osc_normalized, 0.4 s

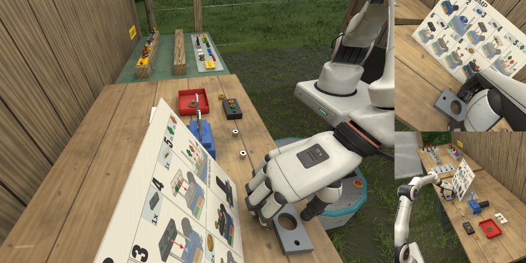R 620 520 27, -1 -1 -100, 100 -9 -1, 65, tips 21 23 176, 29 109 178, 5 110 178, -17 111 173, -39 114 155. Camera 825 693 439, -12 -77 -63, -98 20 -6

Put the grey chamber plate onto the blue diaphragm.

[0.000, 0.000, -0.021, 0.000, 0.000, 0.000, 0.22, 0.001, 0.022, 0.000, 0.003, -0.040, 0.000, 0.000, -0.041, 0.000, -0.003, -0.040, 0.000, 0.000, -0.031, 0.000]
